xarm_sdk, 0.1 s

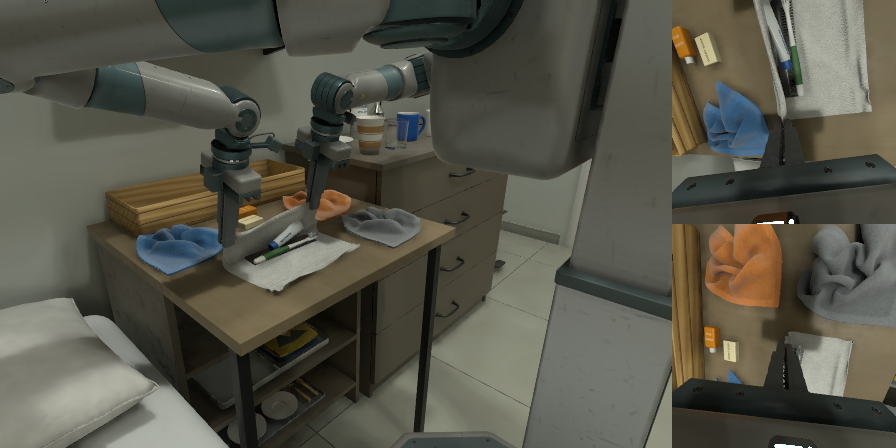R 519 -37 844, 26 0 -96, -96 0 -26, 3. L 516 200 828, 26 0 -96, -96 0 -26, 4. Base. Camera -176 597 1160, 65 -67 -37, -72 -70 -1
right.set_servo_cartesian([519.5, -36.8, 843.9, -164.7, -0.1, -89.8])
right.set_gripper_position(21)
left.set_servo_cartesian([516.4, 200.1, 828.1, -164.7, 0.0, -90.0])
left.set_gripper_position(24)
base.move(0.0, 0.0, 0.0)

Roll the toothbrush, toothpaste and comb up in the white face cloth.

right.set_servo_cartesian([512.2, -37.4, 844.0, -163.4, -0.1, -89.8])
right.set_gripper_position(33)
left.set_servo_cartesian([511.3, 200.3, 828.0, -163.4, -0.2, -89.9])
left.set_gripper_position(35)
base.move(-0.1, -0.2, 0.0)
